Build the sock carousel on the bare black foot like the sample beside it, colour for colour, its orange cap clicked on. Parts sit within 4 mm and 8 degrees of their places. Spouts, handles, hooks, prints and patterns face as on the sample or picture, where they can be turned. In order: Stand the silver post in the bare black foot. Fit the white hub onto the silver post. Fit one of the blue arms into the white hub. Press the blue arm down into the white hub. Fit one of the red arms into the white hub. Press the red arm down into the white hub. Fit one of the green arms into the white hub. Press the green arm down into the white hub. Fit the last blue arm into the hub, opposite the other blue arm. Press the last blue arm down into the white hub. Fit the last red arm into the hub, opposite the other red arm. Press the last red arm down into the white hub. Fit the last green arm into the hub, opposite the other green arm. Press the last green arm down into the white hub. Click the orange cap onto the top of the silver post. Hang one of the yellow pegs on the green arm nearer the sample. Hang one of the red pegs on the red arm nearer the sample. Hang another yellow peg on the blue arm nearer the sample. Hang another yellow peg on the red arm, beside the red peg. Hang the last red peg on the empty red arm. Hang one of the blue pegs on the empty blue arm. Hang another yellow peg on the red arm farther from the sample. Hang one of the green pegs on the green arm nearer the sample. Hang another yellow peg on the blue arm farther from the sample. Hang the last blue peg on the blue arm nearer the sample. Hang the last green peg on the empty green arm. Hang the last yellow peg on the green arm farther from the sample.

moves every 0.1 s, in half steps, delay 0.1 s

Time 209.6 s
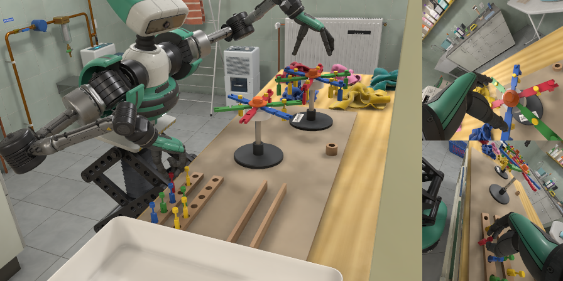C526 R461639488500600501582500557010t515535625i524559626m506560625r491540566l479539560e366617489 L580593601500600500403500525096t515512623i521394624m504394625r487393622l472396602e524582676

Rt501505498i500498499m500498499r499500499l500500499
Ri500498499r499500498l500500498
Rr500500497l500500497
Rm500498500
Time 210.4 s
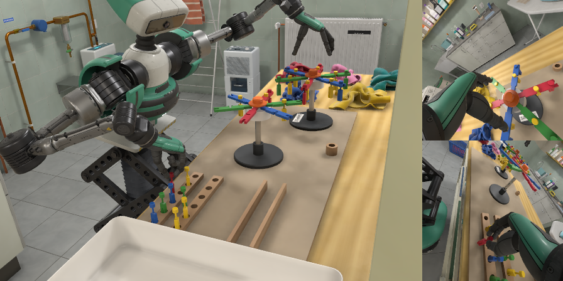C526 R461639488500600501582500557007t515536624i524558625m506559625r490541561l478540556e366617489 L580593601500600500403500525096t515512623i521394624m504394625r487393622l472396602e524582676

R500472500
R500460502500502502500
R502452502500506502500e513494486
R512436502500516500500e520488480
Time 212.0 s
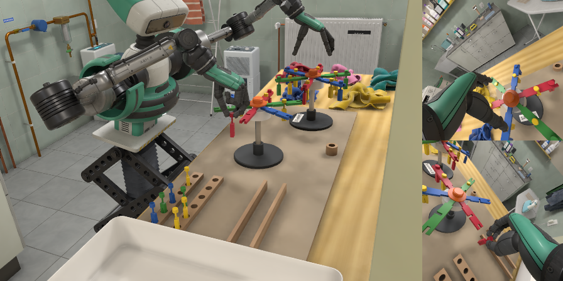C526 R508604500499600499600501494007t515536624i524558625m506559625r490541561l478540556e408577469 L580594601500600500403500525096t515512623i521394624m504394625r487393622l472396602e524582676

R512526500500506500500
R500518498500502500500
hold
hold
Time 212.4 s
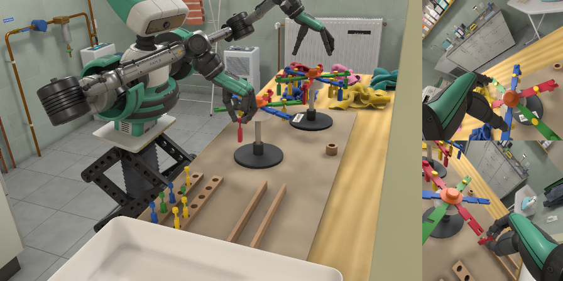C526 R509608500499600499600501491007t515536624i524558625m506559625r490541561l478540556e409578469 L580593601500600500403500525096t515512623i521394624m504394625r487393622l472396602e524582676

hold
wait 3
R504500513498504498500
R509500526496508497500
R510500531496508499500
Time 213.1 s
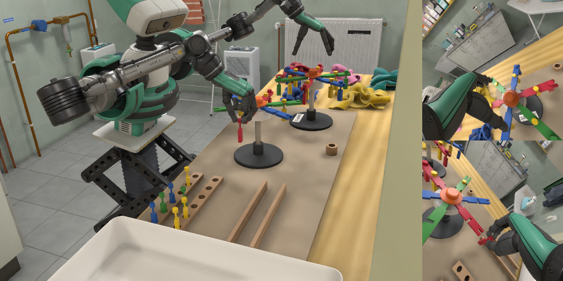C526 R510608502500600498599500489007t515536624i524558625m506559625r490541561l478540556e411576469 L580593600500600500403500525096t515512623i521394624m504394625r487393622l472396602e524582676

R509500526498506500500
R508502522
R507502518
R505504513
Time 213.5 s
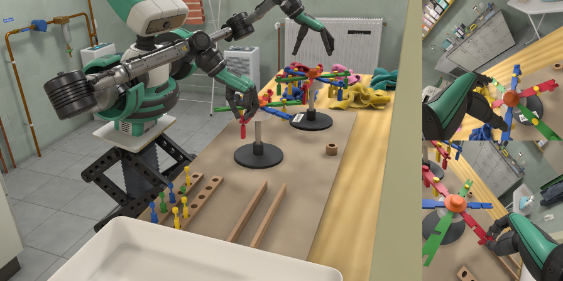C526 R512609507500600496599500486007t515536624i524558625m506559625r490541561l478540556e415574470 L580593601500600500403500525096t515512623i521394624m504394625r487393622l472396602e524582676

R504506509
hold
R500502502t499504499i499497500l501500499
hold
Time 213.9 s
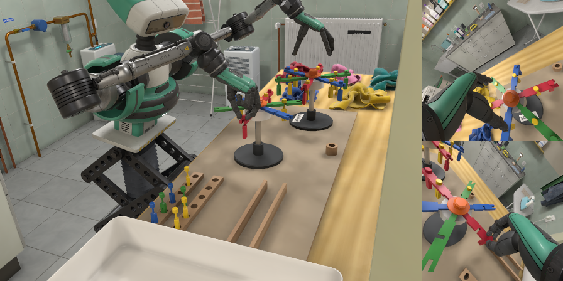C526 R513609509500600496599500486007t515536624i524558625m506559625r490541561l478540556e416574470 L580593601500600500403500525096t515512623i521394624m504394625r487393622l472396602e524582676

hold
hold
Rt501503499i500499499
Rt500501500m500499500
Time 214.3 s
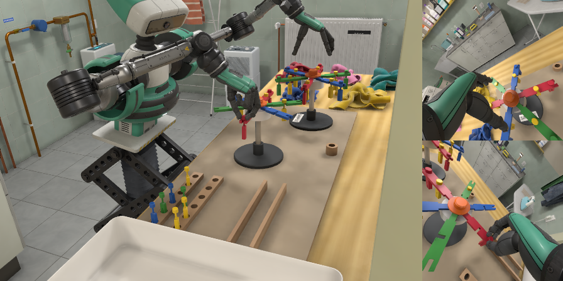C526 R513610509500600497599500486007t514536624i523557626m506559625r490541561l479540555e415574470 L580593601500600500403500525096t515512623i521394624m504394625r487393622l472396602e524582676

Rt500499500i500501500m500501500
Rt500499500i500502501m500502500
Rt500498500m500502500
Rt500497500i500503500m500503500
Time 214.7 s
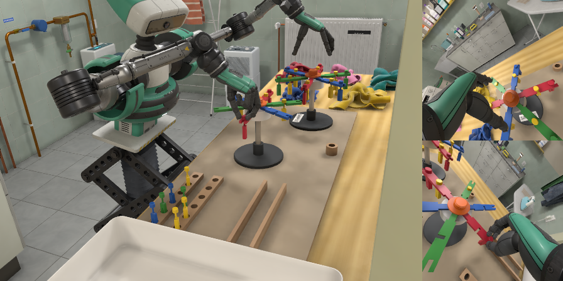C526 R513610509500600497599500486010t514535625i524559626m506561625r490541561l479540555e415574470 L580593601500600500403500525096t515512623i521394624m504394625r487393622l472396602e524582676

Rt500494500i500506499m500506500r500500501l500500501
Rt501495500m500504500r500500502l500500502
Rm500501500l500499504
Ri500501500r500500502l500499503
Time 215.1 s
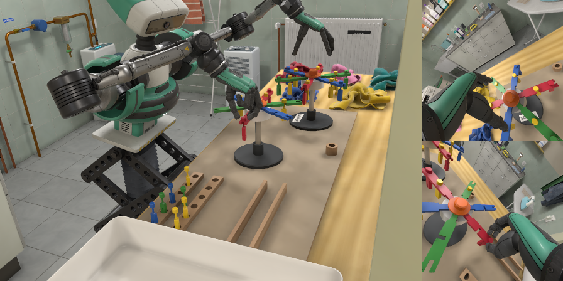C526 R513610509500600497599500486020t514529625i524565625m506566625r490541562l479540556e415574470 L580593601500600500403500525096t515512623i521394624m504394625r487393622l472396602e524582676

R500498500r500500502l500500502
R500484500r500500502l500500501
R496470497r500500502
R484466491500494500500
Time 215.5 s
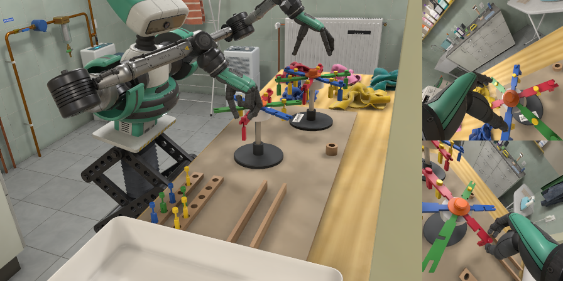C526 R513607509500600497599500486021t515529625i524565625m506565625r490541565l478539559e416573470 L580593601500600500403500525096t515512623i521394624m504394625r487393622l472396602e524582676

R467472479500486500500
R444486462500478500500
R425502448502472500500
R416516442502470500500
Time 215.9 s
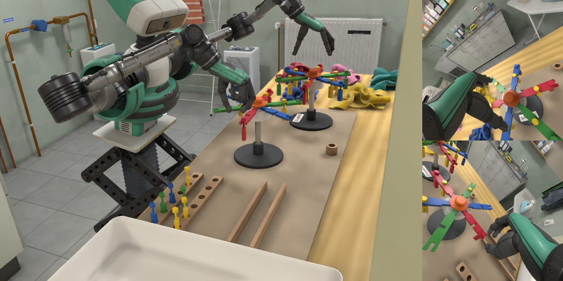C526 R504603503501600497600499498021t515529625i524565625m506565625r490541566l478539559e403581469 L580594601500600500403500525096t515512623i521394624m504394625r487393622l472396602e524582676

R413524444502470500500
R415532444502468502500
R417536445502468502500
R419542445502468502500
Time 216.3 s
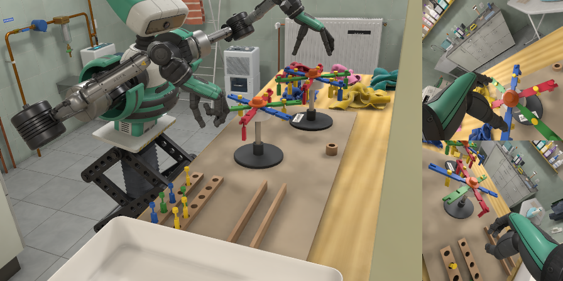C526 R486609490501600498598499521021t515529625i524565625m506565625r490541566l478539559e384597473 L580593601500600500403500525096t515512623i521394624m504394625r487393622l472396602e524582676

R421548447502468502500e449562532
R426558450502468502500
R434564454502470502500
R448570463502472502500
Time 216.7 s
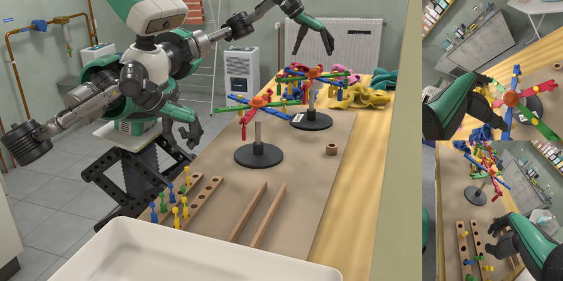C526 R469620479501600500590499543021t515529625i524565625m506565625r490541566l478539559e373609481 L580593601500600500403500525096t515512623i521394624m504394625r487393622l472396602e524582676

R464568476500474502500
R482554488500484502500
R493536494500492502500e497510505
R498518498
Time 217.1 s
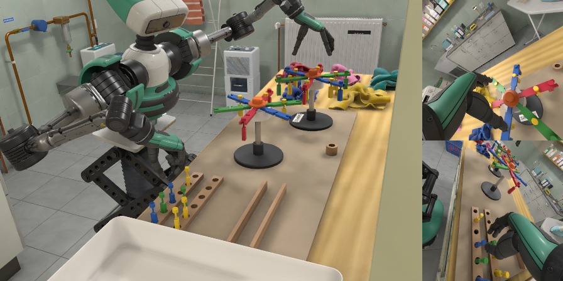C526 R462633475500600501583499556021t515529625i524565625m506565625r490541566l478539559e370612484 L580593601500600500403500525096t515512623i521394624m504394625r487393622l472396602e524582676

R500504500
hold
hold
hold
hold
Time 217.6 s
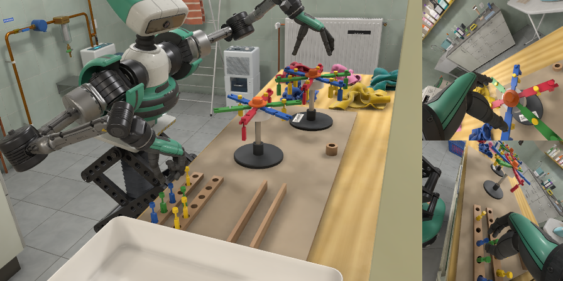C526 R462634475500600501582500557021t515529625i524565625m506565625r490541566l478539559e370613484 L580593601500600500403500525096t515512623i521394624m504394625r487393622l472396602e524582676

hold
R502510500
R502522500
R500524502
R500518502
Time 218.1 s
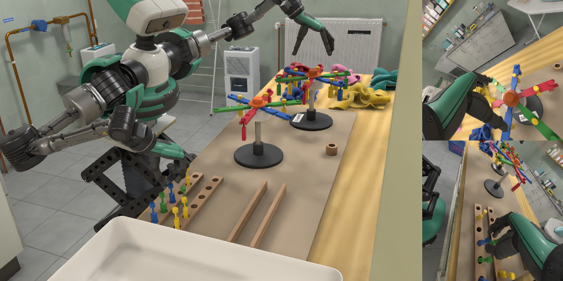C526 R462638475500600501582500557021t515529625i524565625m506565625r490541566l478539559e369613485 L580593601500600500403500525096t515512623i521394624m504394625r487393622l472396602e524582676

R500510500
hold
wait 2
Rt500506500i500495500m500495500
hold
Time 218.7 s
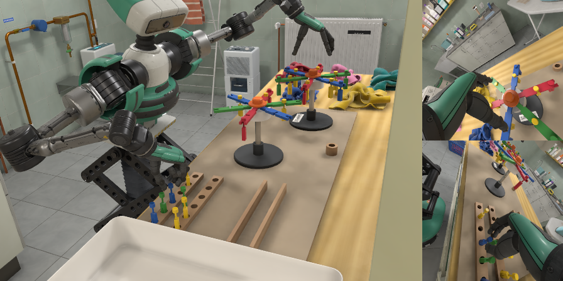C526 R462639475500600501582500557020t515529625i524565625m506564625r490541566l478539559e369613485 L580593601500600500403500525096t515512623i521394624m504394625r487393622l472396602e524582676

Rt500506500i500495500m500495500
Rt500502500i500497500m500498500
Rt501505498i500498499m500498499r500500499l500500499
Ri500498499m500498499r500500497l501501498
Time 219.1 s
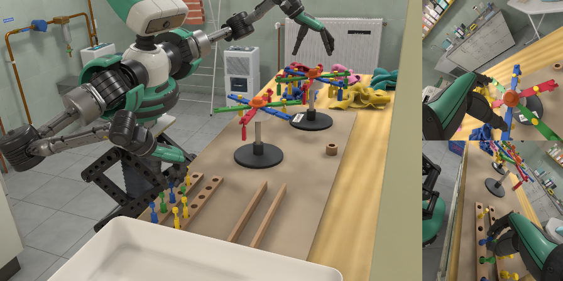C526 R462639475500600501582500557009t515535625i524559625m506559625r490541566l478539559e369613485 L580593601500600500403500525096t515512623i521394624m504394625r487393622l472396602e524582676

Rl501500497
Rt500503500i499498500r500500497l500500498
Rl500501498
Rr499501498
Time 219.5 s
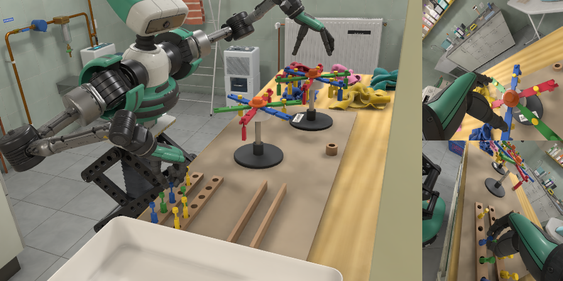C526 R462639475500600501582500557007t515536624i524559625m506559625r491540562l479539556e369613485 L580593601500600500403500525096t515512623i521394624m504394625r487393622l472396602e524582676

hold
R500492500
R500478500
R500464500
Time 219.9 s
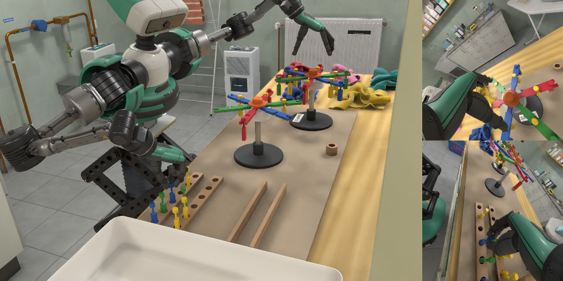C526 R462638475500600501582500557007t515536625i523559625m506559625r490541561l479541555e370613484 L580593601500600500403500525096t515512623i521394624m504394625r487393622l472396602e524582676

R500454500
R506442499500502502500e520486482
R517426497e528476473
R532418494e540462465
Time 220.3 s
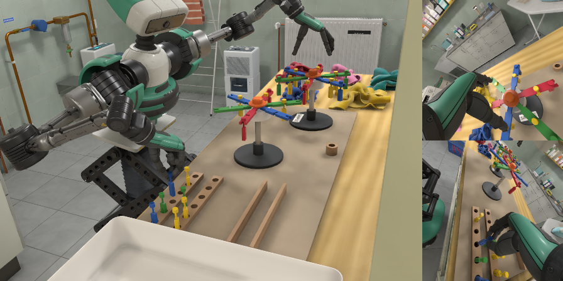C526 R463627475499600500582501557007t515536625i523559625m506559625r490541561l479541555e374609481 L580593601500600500403500525096t515512623i521394624m504394625r487393622l472396602e524582676

R551418492e551444459
R569422492500502500500e561434461
R580434496
R590444500
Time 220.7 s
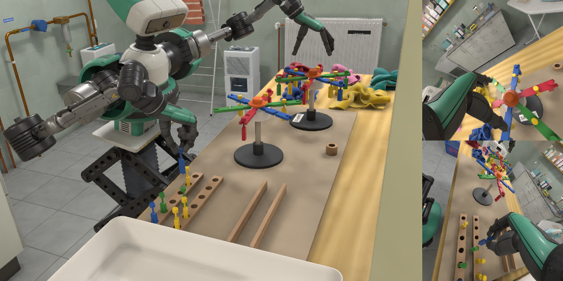C526 R476610473499600501583501556007t515536625i523559625m506559625r490541561l479541555e387595472 L580593601500600500403500525096t515512623i521394624m504394625r487393622l472396602e524582676

R595456505500502500500
R598464510
R599472516498502498500
R600478522498502498500e577446501
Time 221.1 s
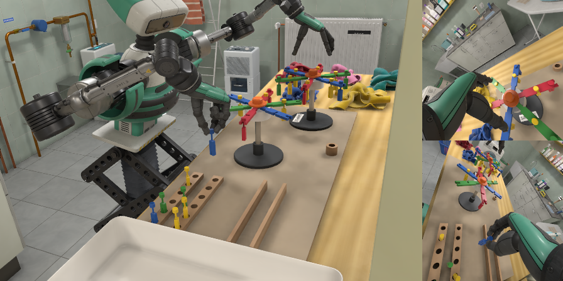C526 R496601474498600501583501555007t515536625i523559625m506559625r490541561l479541555e404582469 L580593601500600500403500525096t515512623i521394624m504394625r487393622l472396602e524582676

R600484528e578450508
R599490536498502498500e579458512
R596498542e583468515
R592502547e578472520
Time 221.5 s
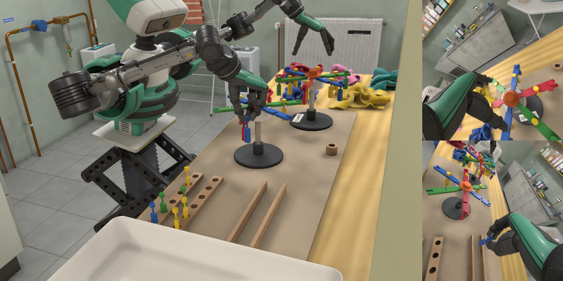C526 R518598481498600500584501554007t515536625i523559625m506559625r490541561l479541555e423572471 L580594601500600500403500525096t515512623i521394624m504394625r487393622l472396602e524582676

R589508553500502498500
R586514558
R583520562500502500500
R571528561498502500500e562492529
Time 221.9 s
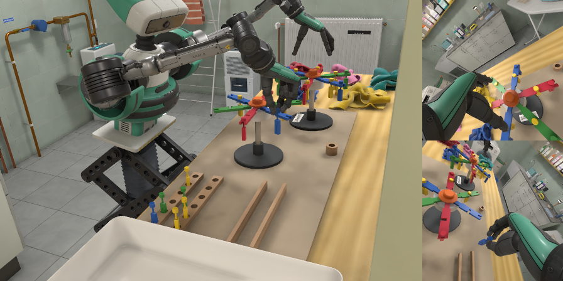C526 R538600493498600500584501554007t515536625i523559625m506559625r490541561l479541555e440568477 L580593601500600500403500525096t515512623i521394624m504394625r487393622l472396602e524582676

R554534554498502498500e545498521
R535536538e528504512
R515534517500502498500
R503526505
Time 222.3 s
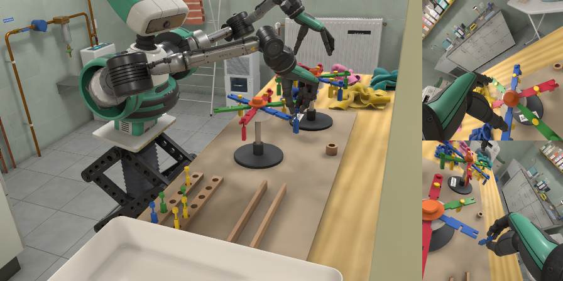C526 R548607503498600500585501553007t515536625i523559625m506559625r490541561l479541555e447568480 L580593601500600500403500525096t515512623i521394624m504394625r487393622l472396602e524582676

hold
hold
hold
hold
Rt499503499i500498499
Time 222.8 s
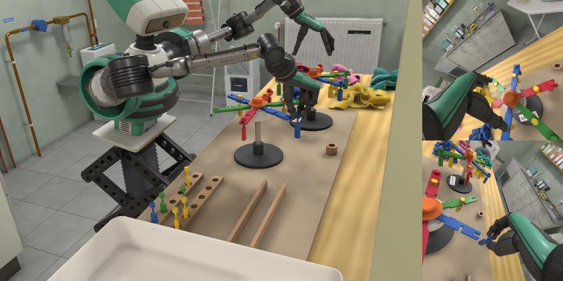C526 R548609504499600500585501552007t515536625i523559625m506559625r490541561l479541555e447569480 L580593601500600500403500525096t515512623i521394624m504394625r487393622l472396602e524582676

hold
hold
R490500510502504500500
R482498521504506501500
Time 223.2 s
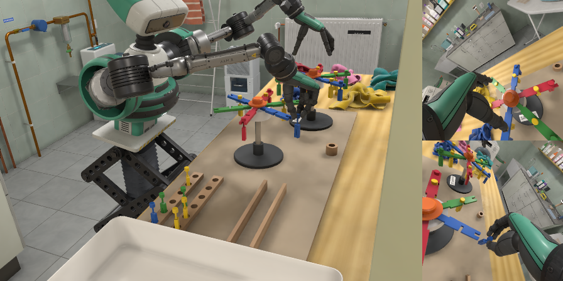C526 R548609504499600500586501552007t514536624i524558625m506559625r490541561l479541555e446569479 L580593601500600500403500525096t515512623i521394624m504394625r487393622l472396602e524582676

R479498522504506499500
R482500521504504499500
R484500519504502501500
R487500516
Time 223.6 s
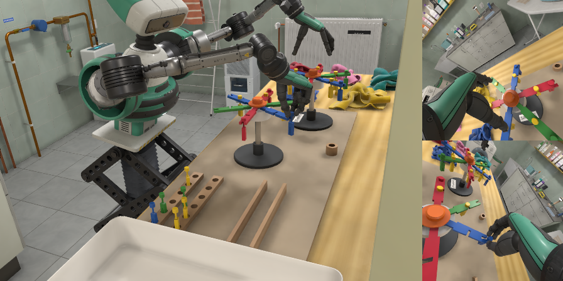C526 R544609509499600503587499549007t514536624i524558625m506559625r490541561l479541555e442569478 L580593601500600500403500525096t515512623i521394624m504394625r487393622l472396602e524582676

R491504513
R494506507
R497504504t501503499
hold
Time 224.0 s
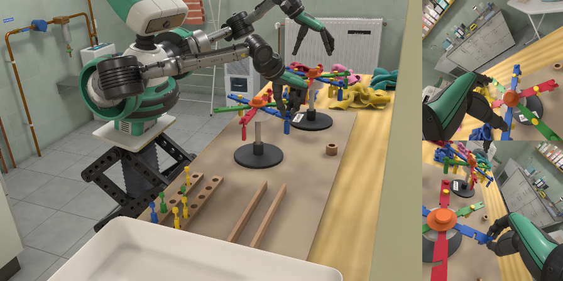C526 R542610511499600504587499548007t514536624i524558625m506559625r490541561l479541555e441569477 L580593601500600500403500525096t515512623i521394624m504394625r487393622l472396602e524582676

hold
hold
hold
R498498500496506499500
